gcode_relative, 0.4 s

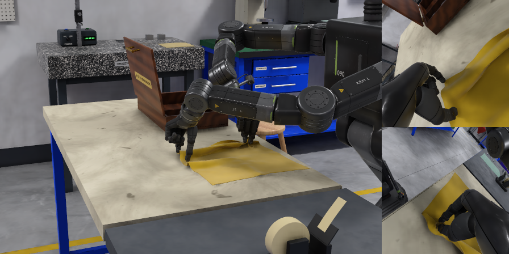R 365 -94 25, -2 5 -100, -28 96 5, 0, tips 13 35 125, 19 49 125, 6 45 63, -10 43 56, -22 42 51. L 589 -78 14, 11 1 -99, -3 100 1, 37, tips 15 -13 124, 15 -87 123, 6 -44 74, -10 -41 64, -22 -40 59. Base. Camera 1103 1321 535, -34 -90 -28, -93 36 0

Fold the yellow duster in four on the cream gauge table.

T1 G91 G1 X-5.5 Y-11.2 Z0.4 A1.4 B0.2 C0.7 S0.0
T2 G91 G1 X-0.1 Y-7.4 Z-0.6 A0.1 B0.0 C0.0 S17.4
T2 M100 (thumb) 1.2 -13.8 -1.0
T2 M100 (index) 0.9 11.2 0.4
T2 M100 (middle) 0.0 0.0 -3.1
T2 M100 (ring) 0.0 0.2 -2.6
T2 M100 (little) 0.5 0.1 -2.6
